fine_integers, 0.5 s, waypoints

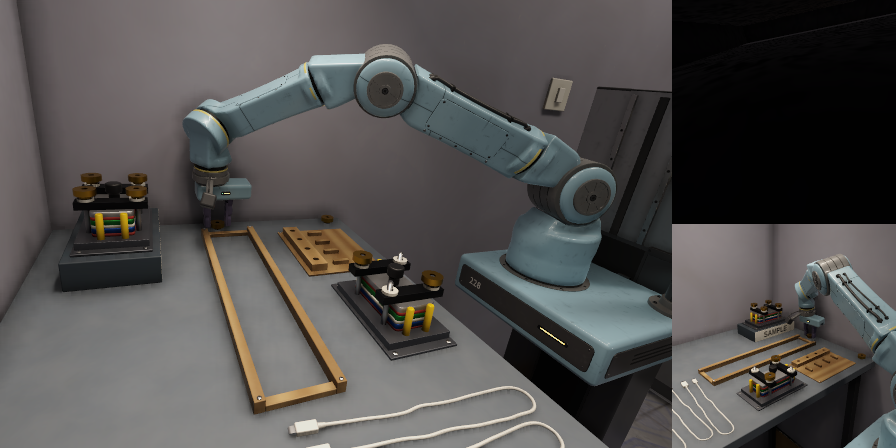R 669 -323 19, 0 -10 -99, -100 -5 0, 29. Camera 769 461 318, -42 -84 -34, -91 41 11
66908,-32308,1899,22194,-21151,1106,2898

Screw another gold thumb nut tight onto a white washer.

65769,-30344,4285,24596,-18450,1224,1900
